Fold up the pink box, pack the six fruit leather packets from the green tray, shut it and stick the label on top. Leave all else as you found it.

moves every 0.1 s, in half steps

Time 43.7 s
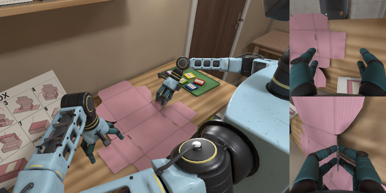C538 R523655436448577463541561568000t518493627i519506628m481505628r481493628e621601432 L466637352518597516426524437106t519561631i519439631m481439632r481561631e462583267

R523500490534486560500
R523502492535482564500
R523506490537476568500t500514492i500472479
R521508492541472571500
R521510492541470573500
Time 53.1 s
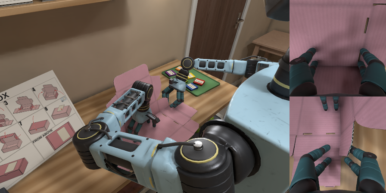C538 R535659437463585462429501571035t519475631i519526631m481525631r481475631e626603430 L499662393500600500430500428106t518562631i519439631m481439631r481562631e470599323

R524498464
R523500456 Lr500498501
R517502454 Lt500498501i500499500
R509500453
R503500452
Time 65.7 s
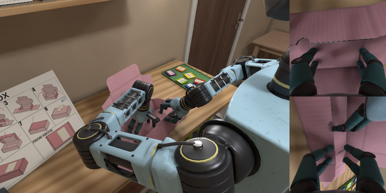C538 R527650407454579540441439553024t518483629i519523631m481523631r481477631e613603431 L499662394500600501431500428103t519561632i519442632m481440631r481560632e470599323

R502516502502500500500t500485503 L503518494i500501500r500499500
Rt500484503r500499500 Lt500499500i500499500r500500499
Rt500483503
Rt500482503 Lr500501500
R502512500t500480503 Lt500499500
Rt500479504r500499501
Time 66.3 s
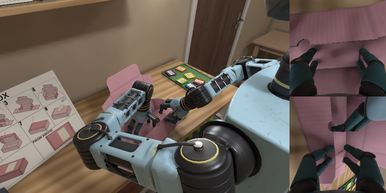C538 R527651407453578541441438552024t519483629i519523631m481523631r481477631e613603431 L499662393500600500430500428104t519560631i519440631m481439631r481560631e471599323

Rt500478504 Li500499500
Rt500477504r500499501 Lt499500500r500501500
Rt500476503
Rt500475503 Li500498500
Rt500474503
Rt500473503 Lr500502500
Rt500472503
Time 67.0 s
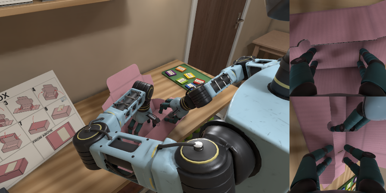C538 R527651408453578541442438552025t519482630i519523631m481523631r481476631e613603431 L499662393500600501430500428104t518561631i519440631m481439631r481560631e470599323

Li500497499
Rt500471502r500501500 Lt500500501
Rt500470502
Rt500469502 L500516496t501500501
Rt500469502r500502500 Li500497500
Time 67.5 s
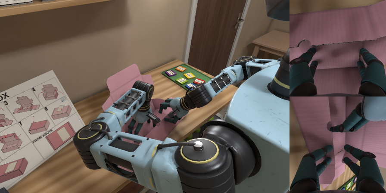C538 R527650408453578541442438552026t519481630i519523631m481523631r481475631e613603431 L499662393500600500430500428105t518561631i519440631m481439631r481561631e471599323

R511506495497496492500t500465501i500503500m500503500r500499500
R523488488490490485500t500464500
R541482478484488478500t500463500
R553484469483490474500
R557492474480494476500t500501498i500513500m500513500r500485499
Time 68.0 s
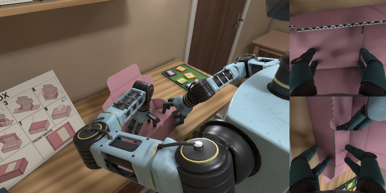C538 R531649406457584535435445553062t519447631i519525631m481525631r481475631e616600432 L499662393500600500430500429106t519561632i519439631m481439631r481561631e470599323

R560508482480496478500t500514500r500483499 Lt500499499r500502499
R560520506468492483500t500515500r500487499
R552528540447484488500t500510501r500496500 Li500498499
R543530569432482495500r500501500
R539528585428488500500t500502500 Lm500501501
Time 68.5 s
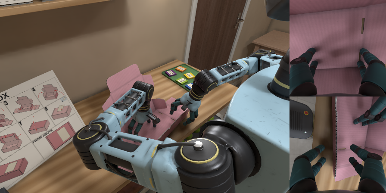C538 R544652407468595505424471558060t519461631i519537631m481538631r481460631e632595432 L499662393500600501430500429106t519561630i519439631m481439631r481561631e470599323

R537526586432492501500
R535528584438496499500 Lt500499501
R522526577448496501500
R499518566462498500500e479508506
R472510553e459512512 Lm500501500
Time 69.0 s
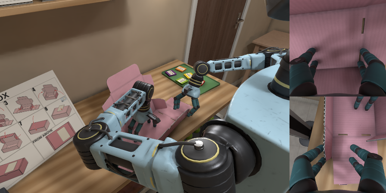C538 R550658423469588465421497562060t519462631i519538631m481538631r481462631e640592430 L500662393500600501430500429107t519562631i519439631m481439631r481561631e470599323

R451504541490500501500e446514514 Li500498500
R439502528 Lr500501500
R430502515 Lt500498501
R428500496
R430500479t500502500
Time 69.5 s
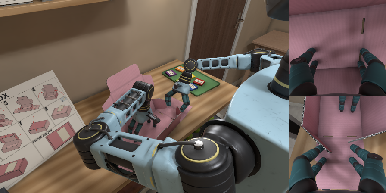C538 R538658429469586460421500562061t519460631i519538631m481538631r481462631e628595432 L500662393500600500430500429107t519562631i519438631m481439631r481561631e470599323

R442500462 Li500499500r500501500
R455500451t500503500
R468500442
R476500437
R486500446
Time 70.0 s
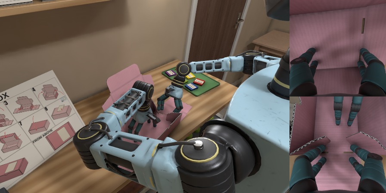C538 R529658419469587461421500562058t518463631i519538631m481538631r481462631e621598433 L500662393500600500430500429107t519562631i519439631m481439631r481561631e470599323

R492500465 Lt501497501
R508496501
R530490541t500499500
R543480567504492500500t500504500i500494500m500493500r500507500e528476505
R545470571512480501500t500514498i500478497m500478497r500522497 Lr500501500
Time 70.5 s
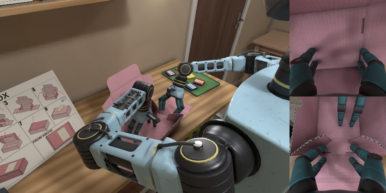C538 R531657419469587461421500562058t518464631i519537631m481538631r481462631e624597433 L499662393500600500430500429107t519561631i519438631m481439631r481561631e470599323

R533456554522460502500t500524494i500465490m500465490r500535490 Li500500499
R519444530534438504500t500520494i500469489m500469489r500531489
R507436511544420507500t500505499i500491497m500491497r500510497 Lt500497501
R498436500548410507500t500482505i500525507m500525507r500475507 Li500500501
R493444493548406505500t500483505i500525508m500524507r500477507 Li500500501
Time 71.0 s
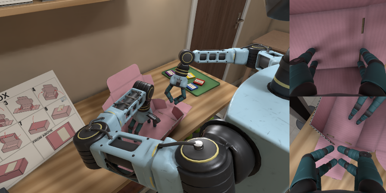C538 R537646428480594471403486521015t519480628i519512626m481512627r481487626e623590434 L500662393499600500430500429107t519561631i519438630m481439631r481561631e470599323

R488456485544404503500r500482505
R480468478538402498500e445478506 Lr500501500
R475480469535400494500e433478505 Lr500501500
R470490465533400491500r500499500 Li500501501r500501500
R468496460531400489500 Lt500497502r500500499
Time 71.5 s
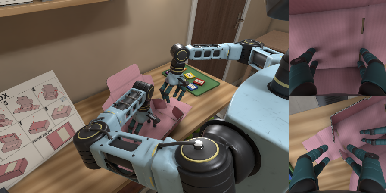C538 R534640425493599488411488456044t518470631i519529631m481530631r481470631e612586436 L500662393500600500430500429107t519561631i519438631m481439631r481561631e470599323

R474498465525418491500 Lr500500499
R484498478517448496500 Li500501500r500501500
Lt500497501
hold
Li500502500
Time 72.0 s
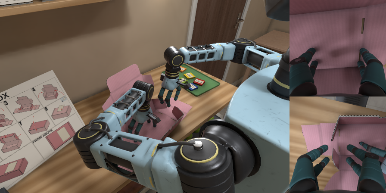C538 R530640420500600501438500421044t518470631i519529631m481530631r481470631e605585435 L500662393500600500430500429107t519561632i519438631m481439631r481561631e471599323

hold
L500510496t500494500i500507501m500507501r500494500
L505482492500494498500t500489499i500513500m500512500r500488500
L511448489500490498500i500514501r500488500
L516416486500486500500t500488500i500513500m500512500r500488500
L514400479502484498500t500488500i500512500m500512500r500489500
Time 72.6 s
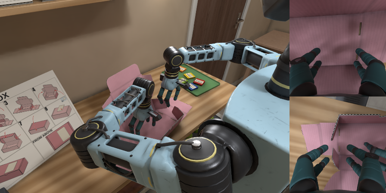C538 R530640421500600500438500421044t518470631i519529631m481530631r481470631e605585435 L501656392500600500433500425082t518549631i519452631m481450631r481550631e469598322

L496412459507470489500t500487500i500512500m500512500r500488500
L474430437513452475500t500488500i500512500m500512500r500488500
L449450412518434464500t500488500i500512500m500512500r500488500e449494352
R498500496500500498500 L433464392521422456500t500488500i500512500m500512500r500488500e458492311
L428470384523416452500t500488500i500512500m500512500r500488500e475480280
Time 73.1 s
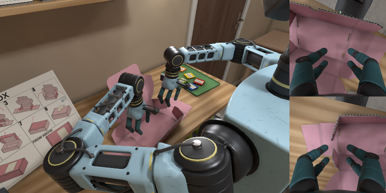C538 R530640420500600500438500422044t518470631i519529631m481530631r481470631e605585435 L497643382512599510458514410048t518532631i519467631m481466631r481534631e461595301

L428474384524416448500t500495500i500511500m500512500r500488500
L434484405518420444500t500495500i500505500m500505500r500494500
L437498431511424437500t500496500i500504500m500505500r500495500
L438518463501430430500t500490498i500514496m500514496r500486496
L435532485496436423500t500499500i500502500m500503500r500498500
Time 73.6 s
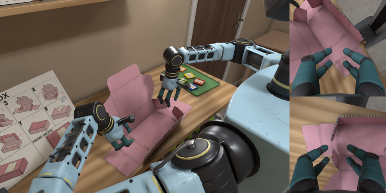C538 R530640420500600500438501422044t518470631i519529631m481530631r481470631e605585435 L482640363539584538528528408021t518519631i519481631m481481631r481519631e463588266

L436542499494440419500
L439544504495442417500t500503501
L445546504495442417500
L447546504493442417500r500501500
L453544507493442417500
